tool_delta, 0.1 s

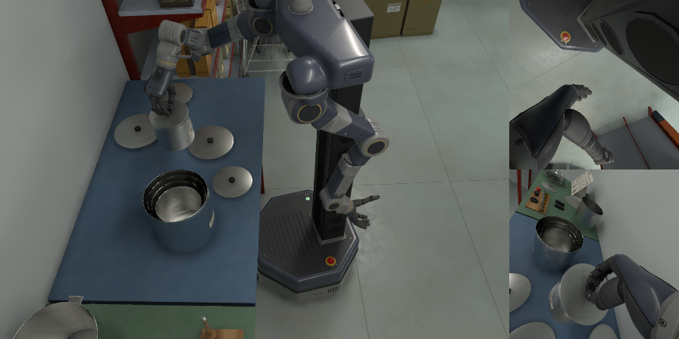R -342 918 1026, 0 100 -5, -51 -4 -86, 13, tips 15 32 124, 24 59 126, 6 60 125, -10 43 56, -22 41 51. L 359 1406 945, 96 19 21, 18 -98 4, 96, tips 15 21 118, 21 -115 119, 4 -115 120, -13 -116 117, -28 -113 96. Base. Camera 2051, -5 77 64, 100 7 0

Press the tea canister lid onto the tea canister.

R530539479499500500487t504529488i497483493m500487493r500500500l500500500 L500500500500500500500t500500500m500499501r500500500 B500500500
